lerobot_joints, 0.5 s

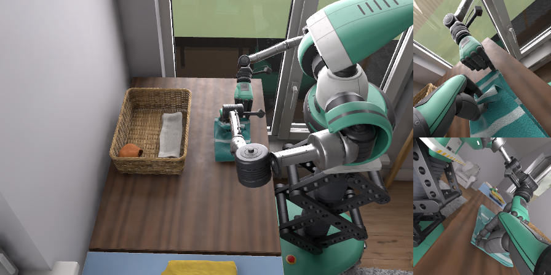R joints -25 68 10 118 121 -65 -88, 304 -227 33, -1 35 -93, 1 94 35, 0, tips 16 39 126, 18 52 126, 6 44 64, -10 41 57, -21 40 52. L joints 92 19 -105 104 82 -37 -3, 365 -136 46, 1 -3 -100, -1 100 -3, 0, tips 14 -38 123, 17 -54 124, 6 -45 62, -10 -43 56, -22 -42 51. Torso joints 227. Base. Camera 447 965 1141, 2 -69 -72, -100 -2 0
{"right_j1.pos": -25.3, "right_j2.pos": 67.7, "right_j3.pos": 10.5, "right_j4.pos": 118.4, "right_j5.pos": 121.0, "right_j6.pos": -64.7, "right_j7.pos": -87.5, "right_grip.pos": 0, "right_thumb_x.pos": 15.8, "right_thumb_y.pos": 38.9, "right_thumb_z.pos": 125.7, "right_index_x.pos": 17.9, "right_index_y.pos": 52.2, "right_index_z.pos": 126.0, "right_middle_x.pos": 6.0, "right_middle_y.pos": 43.7, "right_middle_z.pos": 64.4, "right_ring_x.pos": -9.6, "right_ring_y.pos": 40.6, "right_ring_z.pos": 57.5, "right_little_x.pos": -21.3, "right_little_y.pos": 40.2, "right_little_z.pos": 52.1, "left_j1.pos": 92.4, "left_j2.pos": 18.8, "left_j3.pos": -104.9, "left_j4.pos": 104.1, "left_j5.pos": 82.1, "left_j6.pos": -36.6, "left_j7.pos": -3.5, "left_grip.pos": 0, "left_thumb_x.pos": 14.2, "left_thumb_y.pos": -37.9, "left_thumb_z.pos": 122.9, "left_index_x.pos": 16.8, "left_index_y.pos": -53.6, "left_index_z.pos": 124.0, "left_middle_x.pos": 6.5, "left_middle_y.pos": -45.0, "left_middle_z.pos": 62.4, "left_ring_x.pos": -9.9, "left_ring_y.pos": -43.2, "left_ring_z.pos": 56.1, "left_little_x.pos": -21.6, "left_little_y.pos": -42.2, "left_little_z.pos": 50.5, "t1.pos": 227.4, "forward.pos": 0.0, "left.pos": 0.0, "turn_left.pos": 0.0}

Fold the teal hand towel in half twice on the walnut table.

{"right_j1.pos": -25.7, "right_j2.pos": 67.8, "right_j3.pos": 10.5, "right_j4.pos": 118.4, "right_j5.pos": 121.1, "right_j6.pos": -64.6, "right_j7.pos": -87.8, "right_grip.pos": 0, "right_thumb_x.pos": 15.8, "right_thumb_y.pos": 39.9, "right_thumb_z.pos": 123.2, "right_index_x.pos": 16.9, "right_index_y.pos": 54.2, "right_index_z.pos": 125.0, "right_middle_x.pos": 6.0, "right_middle_y.pos": 44.1, "right_middle_z.pos": 67.4, "right_ring_x.pos": -9.9, "right_ring_y.pos": 41.7, "right_ring_z.pos": 58.6, "right_little_x.pos": -21.8, "right_little_y.pos": 40.7, "right_little_z.pos": 52.9, "left_j1.pos": 92.5, "left_j2.pos": 18.8, "left_j3.pos": -104.9, "left_j4.pos": 104.2, "left_j5.pos": 82.0, "left_j6.pos": -36.6, "left_j7.pos": -3.4, "left_grip.pos": 0, "left_thumb_x.pos": 17.2, "left_thumb_y.pos": -53.4, "left_thumb_z.pos": 117.0, "left_index_x.pos": 19.5, "left_index_y.pos": -38.5, "left_index_z.pos": 117.5, "left_middle_x.pos": 6.4, "left_middle_y.pos": -45.0, "left_middle_z.pos": 62.8, "left_ring_x.pos": -9.9, "left_ring_y.pos": -43.0, "left_ring_z.pos": 56.3, "left_little_x.pos": -21.3, "left_little_y.pos": -42.2, "left_little_z.pos": 50.4, "t1.pos": 226.9, "forward.pos": 0.0, "left.pos": 0.2, "turn_left.pos": 0.0}
